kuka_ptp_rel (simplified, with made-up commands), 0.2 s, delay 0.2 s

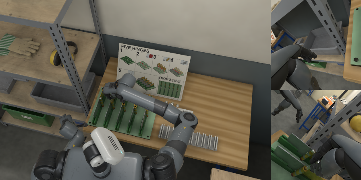R joints 58 35 -62 100 72 -56 -12, 544 80 158, 6 0 -100, 16 99 1, 0, tips 17 38 123, 24 52 125, 6 55 125, -14 43 57. L joints -26 26 -20 132 -17 -79 60, 385 295 56, 0 0 -100, -82 -57 0, 96, tips 17 13 122, 29 -106 123, 6 -107 125, -18 -107 121. Torso joints 785. Base. Camera -193 -179 1537, 50 8 -86, 11 -99 -3

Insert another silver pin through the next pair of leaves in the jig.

R: PTP_REL {A1 -0.83, A2 -0.71, A3 -0.77, A4 -1.29, A5 -0.68, A6 1.14, A7 -0.80}
